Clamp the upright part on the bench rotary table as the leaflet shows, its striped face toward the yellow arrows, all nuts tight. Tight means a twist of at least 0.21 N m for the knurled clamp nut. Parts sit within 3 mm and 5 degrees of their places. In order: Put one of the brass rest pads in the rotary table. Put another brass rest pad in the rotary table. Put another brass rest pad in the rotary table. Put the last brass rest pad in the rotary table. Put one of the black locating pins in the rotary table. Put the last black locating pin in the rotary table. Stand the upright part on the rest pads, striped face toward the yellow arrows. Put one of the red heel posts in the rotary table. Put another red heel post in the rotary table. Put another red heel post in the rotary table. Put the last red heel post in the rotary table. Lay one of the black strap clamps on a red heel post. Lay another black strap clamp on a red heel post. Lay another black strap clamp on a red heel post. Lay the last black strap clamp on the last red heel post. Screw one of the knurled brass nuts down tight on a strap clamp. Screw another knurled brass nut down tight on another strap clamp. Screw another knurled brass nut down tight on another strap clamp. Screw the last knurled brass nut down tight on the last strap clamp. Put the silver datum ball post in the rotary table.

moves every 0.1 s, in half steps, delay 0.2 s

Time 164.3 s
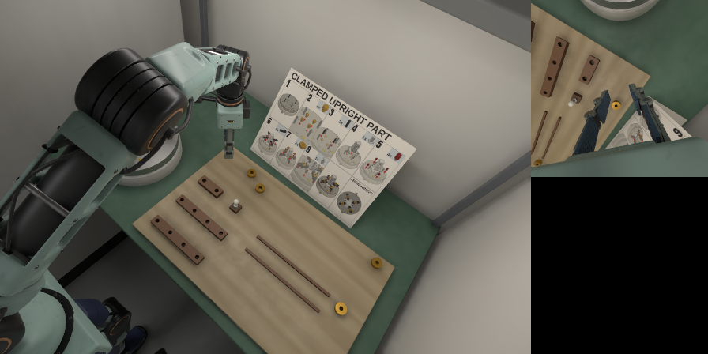C557 R496676388500600501490499599045e471568313

R547546486
R528542494
R512532499502500499500
R503522500
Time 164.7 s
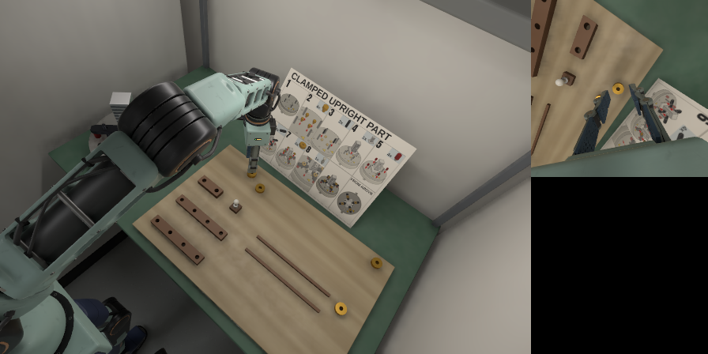C557 R512686384500600500489500599045e478577312

R499512498
hold
hold
hold
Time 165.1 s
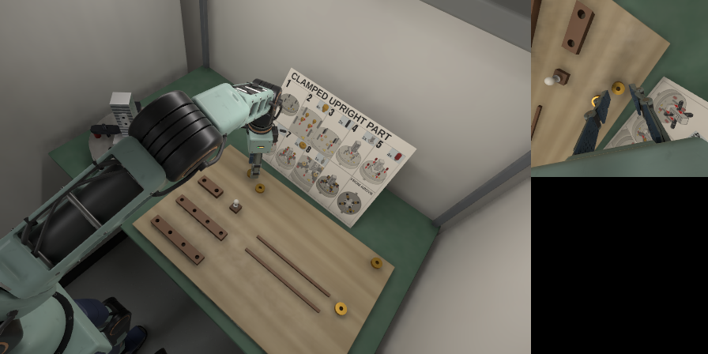C557 R513691384501600501489499599045e480580313

hold
R496512501
R493522498
R495524496
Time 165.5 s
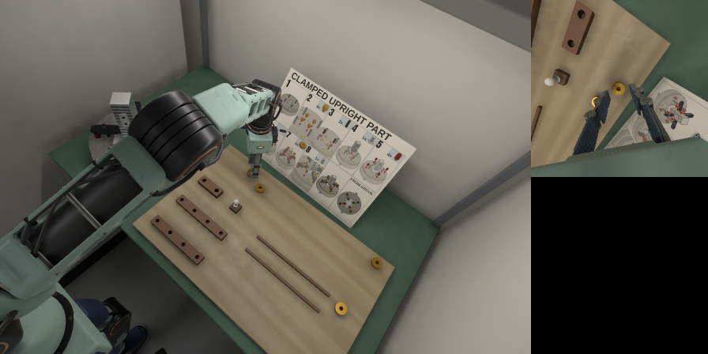C557 R513691384501600501489499599045e480580313

R499518498
R500512500
R501508502
R500504500
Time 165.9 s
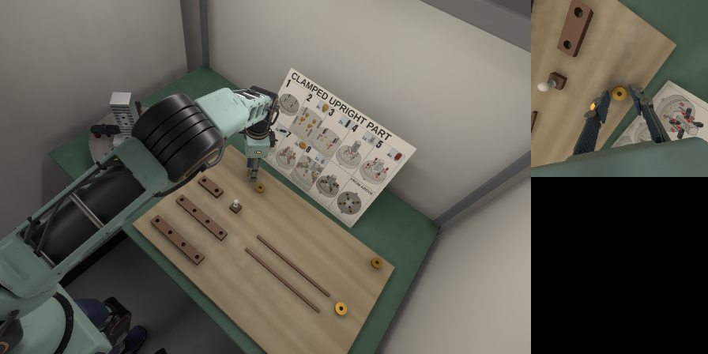C557 R512696383501600501489499599045e480582314

R500502500
hold
R500502500
hold
hold
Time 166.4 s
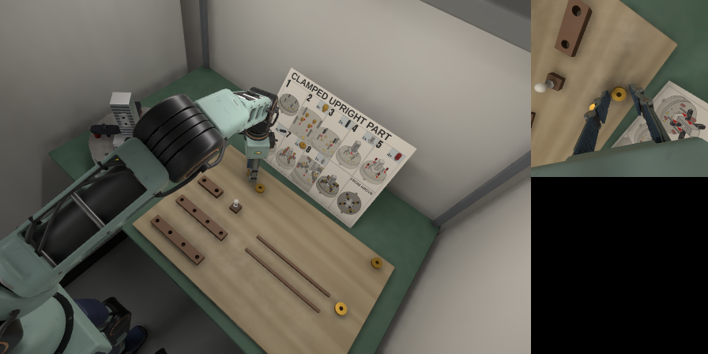C557 R512697383501600501489499599045e480582314

hold
R500500500500500500460
R500500500500500500460
R500500500500500500460
R500500500500500500466
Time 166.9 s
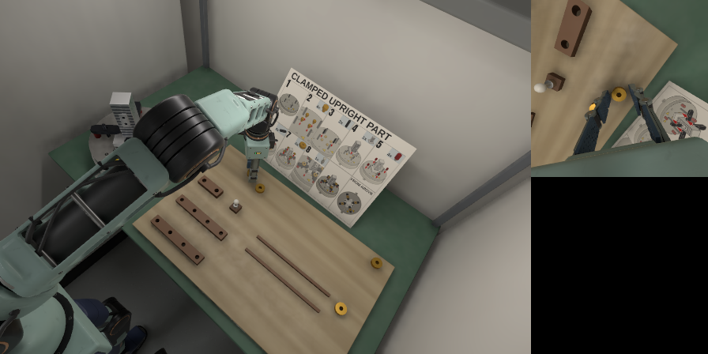C557 R512697383501600501489499599039e480583314

hold
hold
R500490500
R500474500
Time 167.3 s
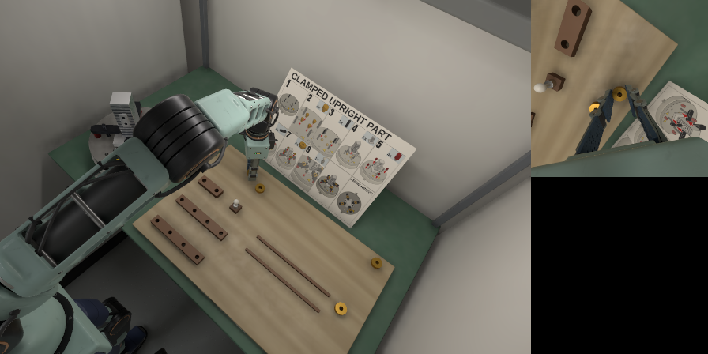C557 R512697383501600501489499599029e480583314

R490454503500496500500
R470440508500486500500
R444434516500476500500
R417436524498466501500
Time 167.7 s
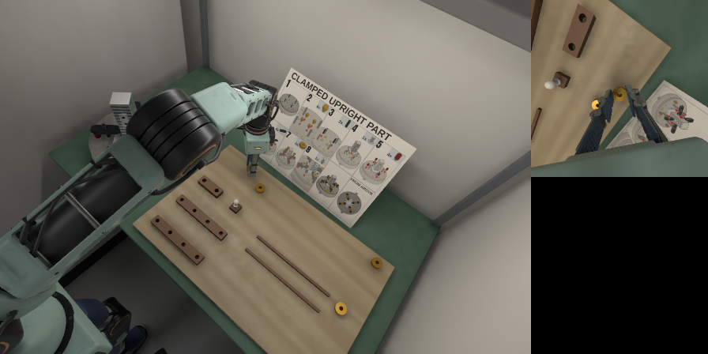C557 R511690384501600501486499599029e479579313

R401440529498460501500
R394444529498460501500
R391448529498460501500
R388450531498460501500
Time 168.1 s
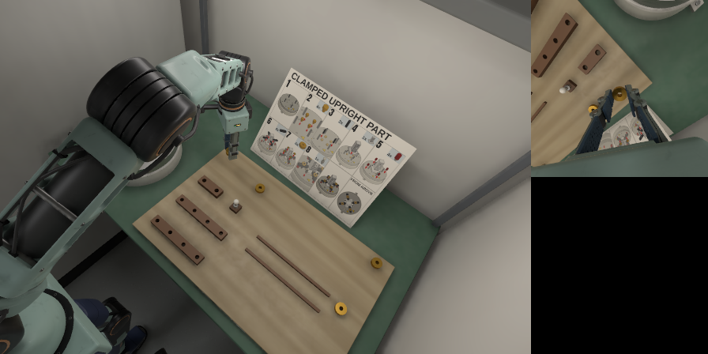C557 R492676389501600501461499592029e472569312

R388454531500460500500
R388456531501460502500
R389462530500460503500
R389468530498462501500
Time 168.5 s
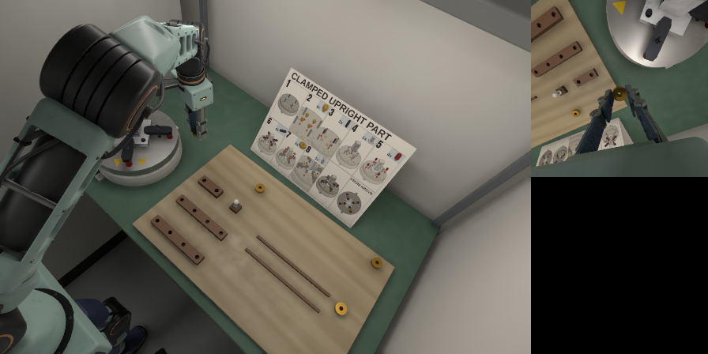C557 R467666396501600501435500576029e463561314

R401482526500470500500
R421500518500480500500
R449516512501490502500
R475526507
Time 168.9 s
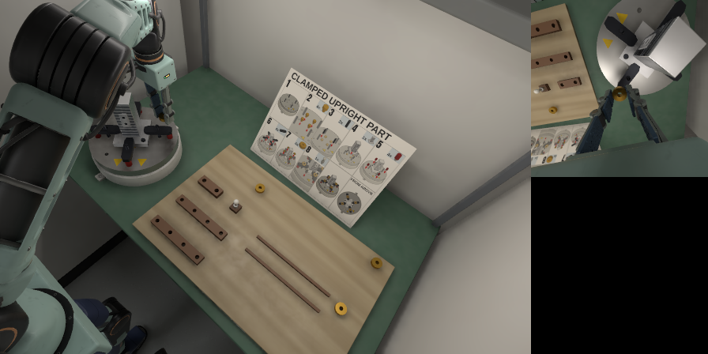C557 R444660402501600501418500557029e454559319

R493528500
R499522498
R500512500
hold
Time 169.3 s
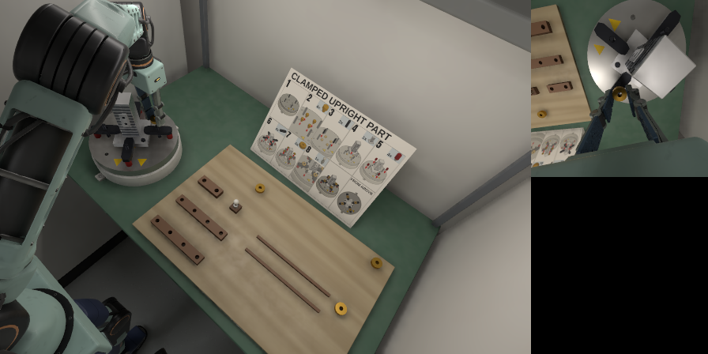C557 R439666403500600501416500554029e453561322

R500502500
hold
hold
hold
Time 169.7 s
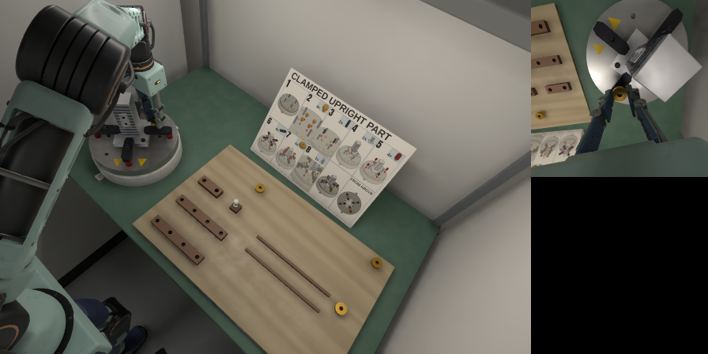C557 R439667403500600501416499554029e453562322

R500500500
R499504498
R500508497
R500510497
R500510500
R500512500
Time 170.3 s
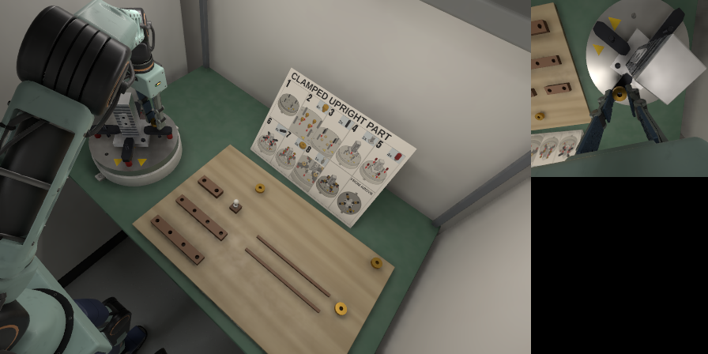C557 R439668402500600502416499554029e453562322

R500512500
R500510500
R500506500
hold
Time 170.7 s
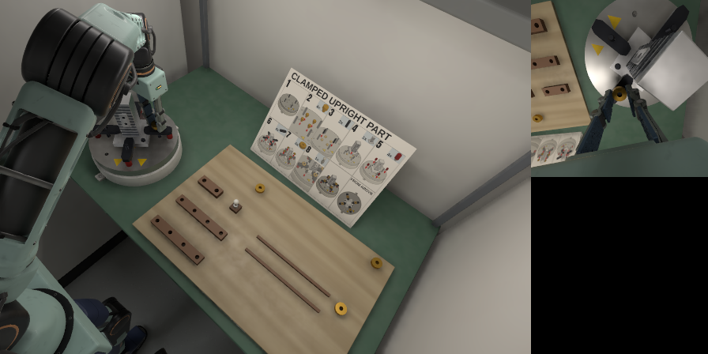C557 R439671402500600501416499554029e453563323

hold
R500502500500522500500
R500502500500546500500
R500502500500572500500
R500502500500592500500
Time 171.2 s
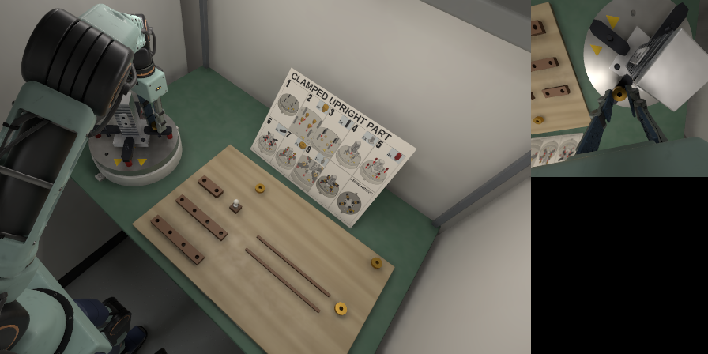C557 R439671402500600501420499560029e453563323

R500502500500600500500
R500502500500602500500
R502502499500602500500
R502502499500602500500
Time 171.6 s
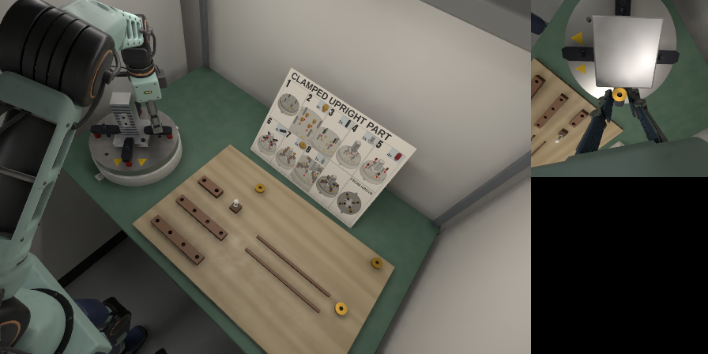C557 R439671402500600501472499596029e447561324

R502502499500602500500
R500502497500602500500
R500502497499600498500
R500502497499602498500
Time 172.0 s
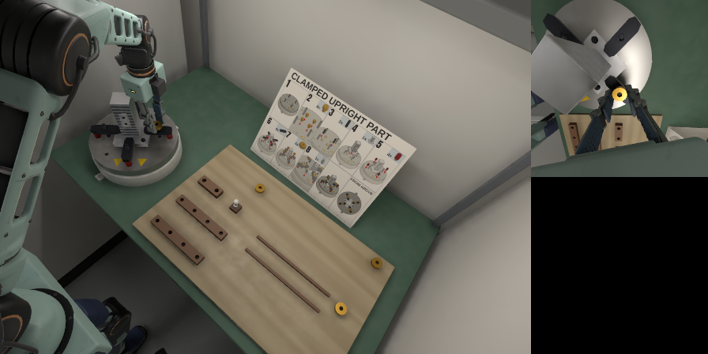C557 R439671403500600502548499588029e441559325

R500502497500602500500
R499502498500602500500
R499502498498602501500
R499502498498600501500
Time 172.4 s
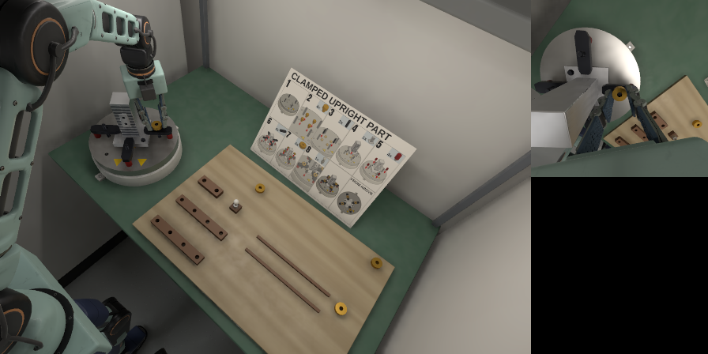C557 R439671403500600502596499529029e435557326

R499502498500602500500
R499502498500602500500
R499502498498600501500
R497502500498602501500
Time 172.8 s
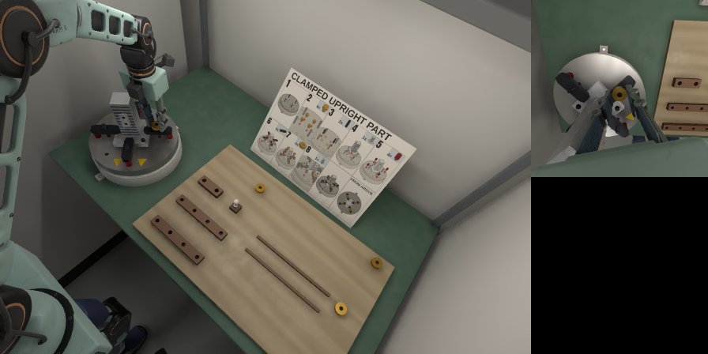C557 R439671403500600502589501454029e428557327

R497502500500602500500
R497502500500600500500
R497502500500600500500
R497502500500602500500
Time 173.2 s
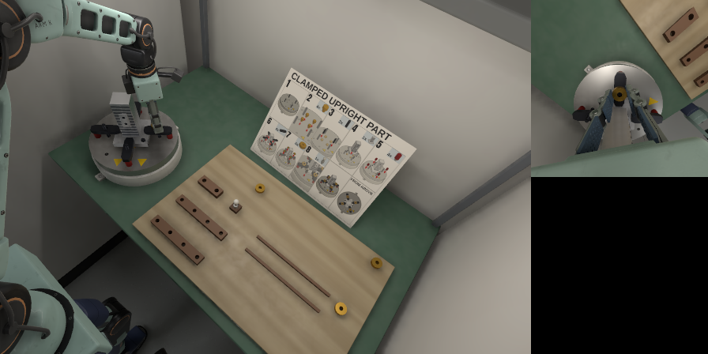C557 R439671403500600501530501405029e422557328

R497502500500600500500
R497502500500600500500
R498502501500602500500
R498502501500602500500
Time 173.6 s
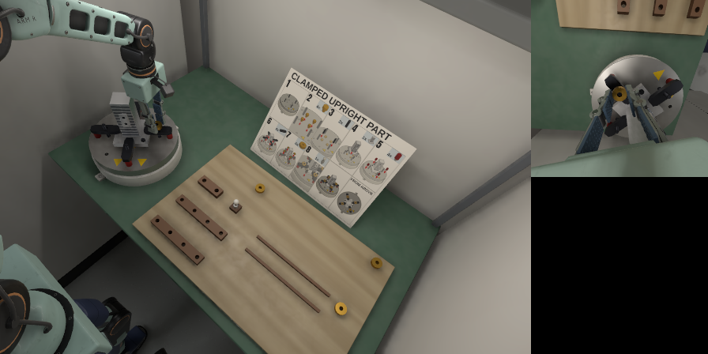C557 R439671402500600501456501410029e416558329

R498502501500602500500
R498502501500594500500
R498502501500558500500
R498502501500520500500
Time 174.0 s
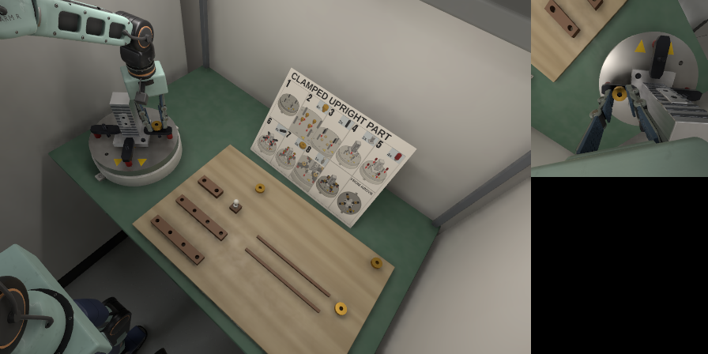C557 R439671402500600501405500468029e409560330

hold
hold
R498502501500478500510
R498502501500452500509
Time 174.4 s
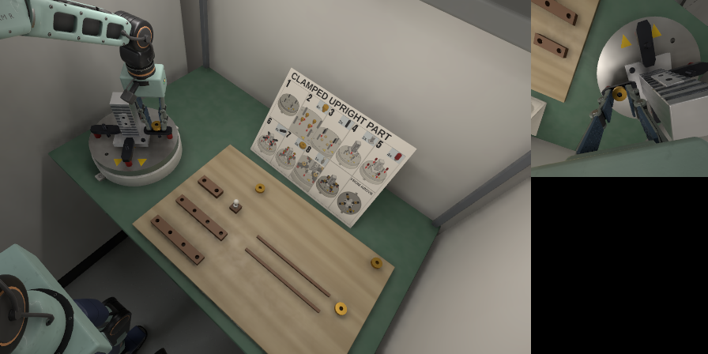C557 R439671402500600501400500494029e407561331

R501500502500426500500
R503498500500408500500
R502500499500398500500
R500500500500398500500
